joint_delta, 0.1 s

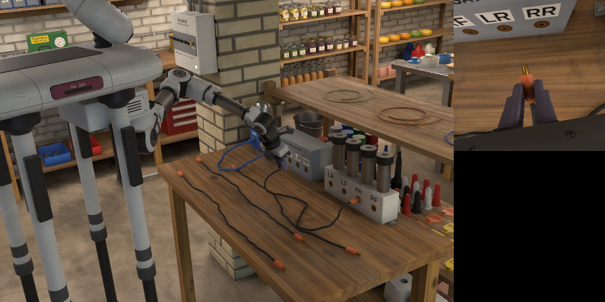R joints -37 105 109 111 -72 -61 -77, 778 -121 73, 41 -1 -91, -8 -100 -3, 15. Torso joints 647. Base. Camera -484 -1316 858, 59 71 -38, 75 -66 -6

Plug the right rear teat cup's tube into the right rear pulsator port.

R511478513458493544599485 B500500500
